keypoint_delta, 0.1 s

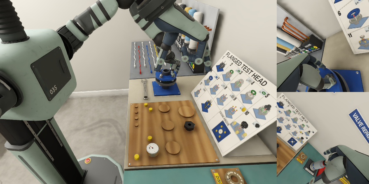R 80 146 276, -1 100 0, 99 1 -12, 61, tips 13 -11 103, 13 89 104, 5 37 62, -9 34 56. L 188 456 789, 1 100 -1, -70 0 -72, 22, tips 18 -15 105, 13 -60 105, 6 -37 62, -8 -34 56. Base. Camera 573, -4 59 81, 100 6 0

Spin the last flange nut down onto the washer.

R500500500504500500495500501t500500500i500499501m500500500r500500500 L480500506503500504497500498t495496500i500500500m500500500r500500499
